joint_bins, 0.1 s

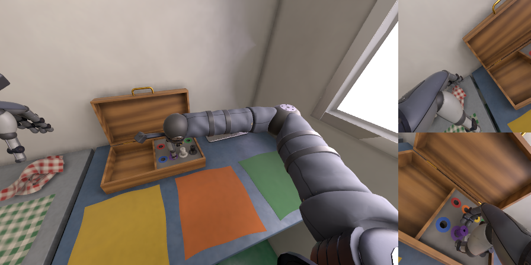R joints 93 31 -91 111 56 -84 83, 542 -61 74, 0 0 -100, 100 -1 0, 37, tips 15 21 124, 24 73 126, 6 73 125, -10 40 66, -21 39 60. L joints 127 62 -100 109 87 -81 48, 520 279 255, 0 0 -100, -100 0 0, 96, tips 15 12 123, 21 -106 124, 4 -106 125, -13 -107 122, -28 -104 102. Torso joints 554. Base. Head -20 37. Camera 132 -30 479, 75 -27 -61, -34 -94 0

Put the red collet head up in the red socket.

130 129 130 127 131 127 125 98 128 128 128 128 128 128 128 128 128 128 128 128 128 128 128 128 128 128 128 128 128 128 255 128 128 128 128 128 128 128 128 128 128 128 128 128 128 128 128 128 128 128 128 128
